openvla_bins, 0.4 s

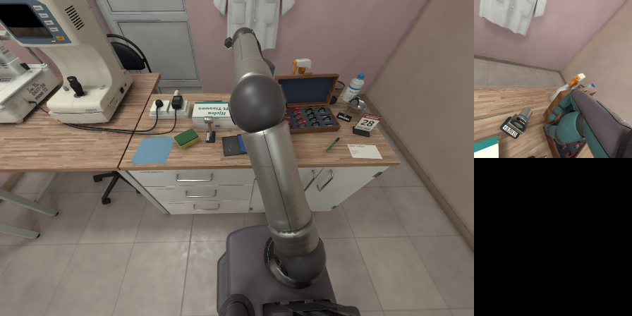R 98 -331 754, 4 52 85, 69 -64 36, 1, tips 15 35 125, 16 59 126, 6 44 74, -10 40 66, -21 39 60. Base. Head -3 54. Camera 606, 0 -58 -81

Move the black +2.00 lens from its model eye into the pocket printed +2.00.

106 124 144 128 145 149 4 128 128 128 128 128 128 128 128 128 128 128 128 128 128 128 128 128 128 128 128
